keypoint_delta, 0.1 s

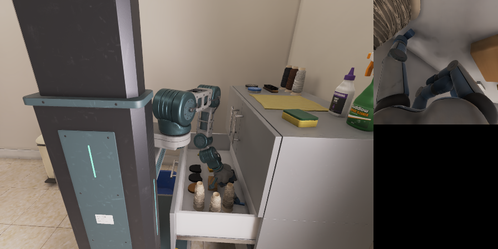R 258 679 784, 56 82 13, -5 -13 99, 124, tips 0 -94 158, -14 0 121, 0 49 157, 23 0 95. Camera 715, 1 38 92, 100 -1 0

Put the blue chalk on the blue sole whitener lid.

R480502510499501507501498498t500500498i493500488m500500500r500500503
